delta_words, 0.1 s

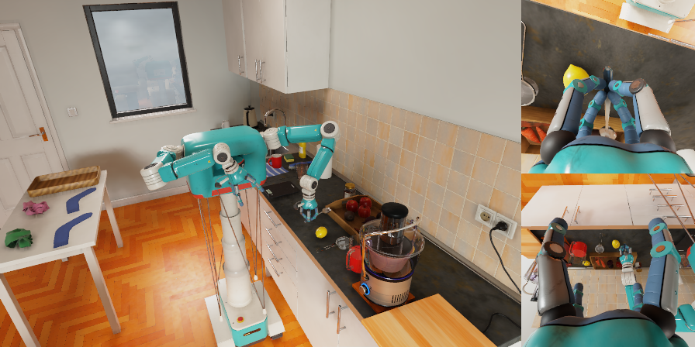R -93 652 1212, 41 90 15, 36 -31 88, 126, tips 0 -73 123, 72 0 123, 0 72 123, -72 0 123. L 202 955 1440, 2 100 2, -98 1 19, 9, tips 0 10 121, 13 0 123, 0 -12 122, -8 0 120. Base. Camera 1046, -2 43 90, 100 6 0

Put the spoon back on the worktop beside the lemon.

R right 0 L left 9 down 12 away 11 cw 6 close 9t500488493i479500486m500519488r516500490
